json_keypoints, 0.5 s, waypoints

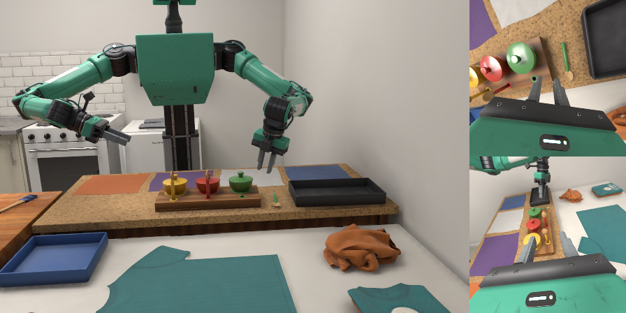R 626 -181 248, 9 90 -43, 100 -10 1, 50. L 647 261 130, -25 -16 -96, 54 80 -27, 24. Base. Camera 1919 -21 503, -96 14 -25, 15 99 -3
{"right": {"points": [615.7, -289.1, 299.0, 591.7, -177.8, 247.5, 661.1, -184.5, 247.9]}, "left": {"points": [677.0, 280.5, 244.5, 659.3, 278.9, 123.8, 635.3, 243.5, 135.9]}, "base": [0.0, 0.0, 0.000]}

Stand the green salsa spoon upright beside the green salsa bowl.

{"left": {"points": [695.0, 281.7, 223.5, 649.7, 307.6, 113.1, 638.0, 263.9, 116.9]}}
